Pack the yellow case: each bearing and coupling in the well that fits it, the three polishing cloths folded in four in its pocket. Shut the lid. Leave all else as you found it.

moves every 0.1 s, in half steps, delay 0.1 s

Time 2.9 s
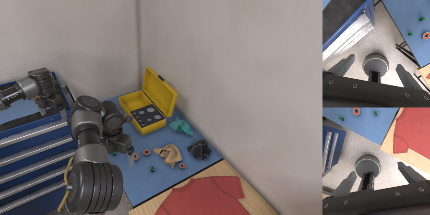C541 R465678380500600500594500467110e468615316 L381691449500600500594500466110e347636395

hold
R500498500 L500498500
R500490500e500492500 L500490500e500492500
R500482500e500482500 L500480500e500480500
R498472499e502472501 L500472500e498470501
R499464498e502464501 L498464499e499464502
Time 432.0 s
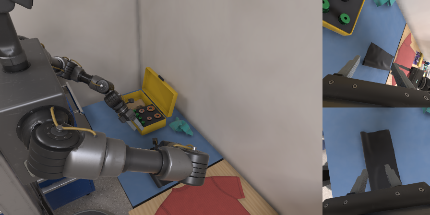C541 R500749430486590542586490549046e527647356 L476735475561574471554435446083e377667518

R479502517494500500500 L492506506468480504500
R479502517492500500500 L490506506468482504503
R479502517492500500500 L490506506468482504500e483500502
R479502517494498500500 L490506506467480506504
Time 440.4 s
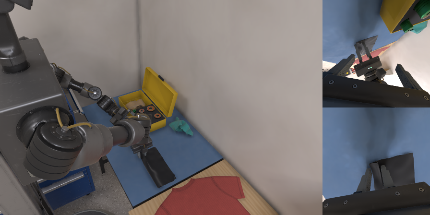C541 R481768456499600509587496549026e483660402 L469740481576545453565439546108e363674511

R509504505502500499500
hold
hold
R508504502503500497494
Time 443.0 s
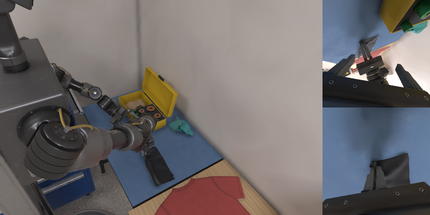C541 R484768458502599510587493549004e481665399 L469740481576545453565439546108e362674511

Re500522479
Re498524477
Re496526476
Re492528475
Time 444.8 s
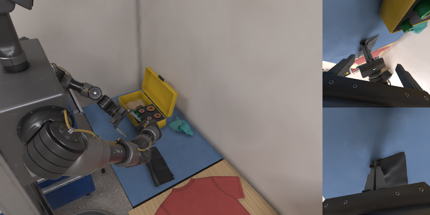C541 R485762458496599513589497546002e483676386 L469740481576545453565439546108e362674511

R510442494510514515500
R509442490511518511500
R511444491512520510500
R511446489512520510500
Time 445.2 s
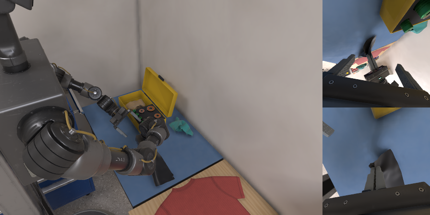C541 R487752457491597521593500537002e486679380 L469740481576545453565439546108e362674511

R511452489512518510500
R511458491510514509500
R508468494507512506500
R505474497505508505500
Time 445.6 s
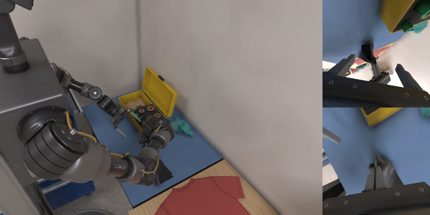C541 R490741455488595531597504525002e487682372 L469740481576545453565439546108e362674511

R501486498503504503500
hold
hold
hold
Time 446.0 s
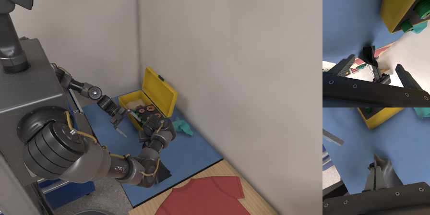C541 R490740455488594532597505524002e487683372 L469740481576545453565439546108e362674511

hold
hold
hold
hold
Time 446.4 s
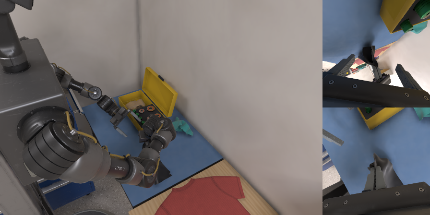C541 R490740455488594532597505524002e487682372 L469740481576545453565439546108e362674511

hold
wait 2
R502500501500508500500 L504500495496500501500
R504498501498514501500 L507502489491498502497
R504498501498518501500 L511504484487496501500
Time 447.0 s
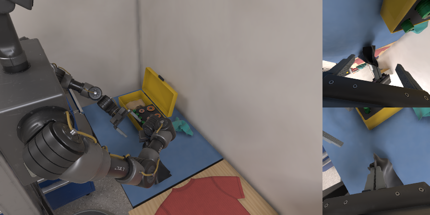C541 R490740455489594532598505520002e487683371 L469740480576545452565440547108e363674511

R506498502498520501500 L511506482485496502500
R506498502498524501500 L511506482483498502496e510522478
R506496502498524501500 L511504482483498502497e509524474
R506498502498522501500 L509506482485496502500e509522474
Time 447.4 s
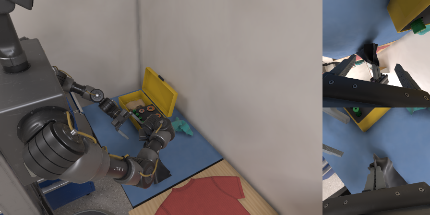C541 R492739455493595532600506504002e485684372 L472741476576539449564447555102e365679506

R506498502498520501500 L511504484485496502500e510518478
R504498501498520501500 L510504486487498503500e510518480
R504498501498516501500 L510504488489498501500e507518481
R504498501499512502500 L507502491491498502500e504514485
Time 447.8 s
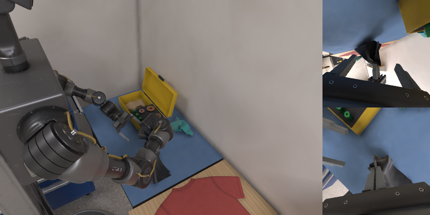C541 R492739455496595531599507491002e484684372 L474742474577536447564453561102e367682503

R504498499500510500500 L505502491494498500497e504510487
R501498498500506500500 Le503506490
L501500498498500499497
hold
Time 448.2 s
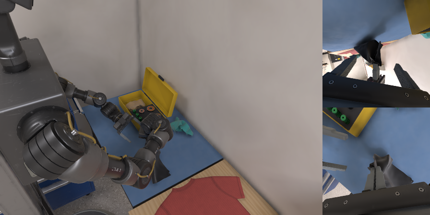C541 R493738455497595531599508486002e483684372 L475742472577534447563456563099e368684500

L500500500
hold
R500500500
hold
hold
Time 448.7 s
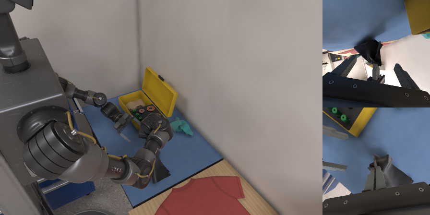C541 R493739455497595531599508486002e483684372 L475742472577534446563456564099e368684500

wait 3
L510506488502500501497
L520512479502500501494e518520472
L529518469500500500500e528530458
L535520464500500500497e533530455
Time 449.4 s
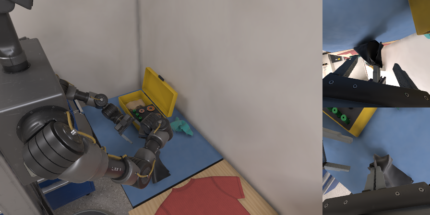C541 R493738455497595531599508486002e483684372 L477744470577534447563456563093e369685498

L535522462e539526457
L537520465e540522459
L538520467
L538518469
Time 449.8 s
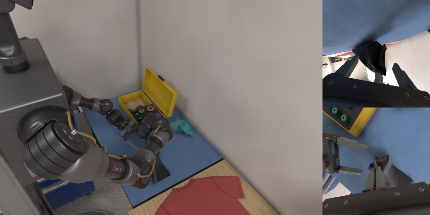C541 R493739455497595531599508486002e483684372 L486749461577534446564456563090e379692488

L536516475
L531514477
L523510484
L516508488
